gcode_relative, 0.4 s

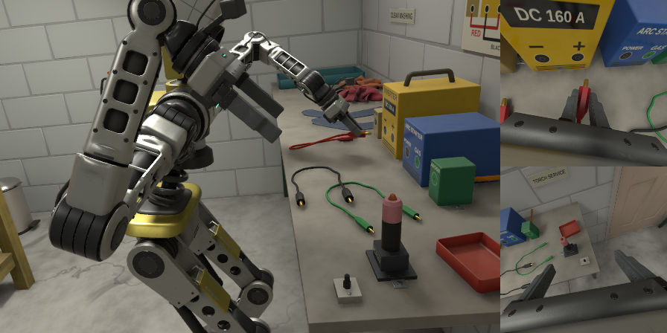R 273 -420 332, 71 0 -71, 0 -100 0, 110. L 494 254 90, 65 -16 -75, -25 -97 0, 20. Base. Camera 308 -963 480, -13 92 -37, 99 10 -10

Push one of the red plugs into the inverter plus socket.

T2 G91 G1 X43.9 Y-6.1 Z-15.4 A0.8 B2.5 C14.4 S0.0
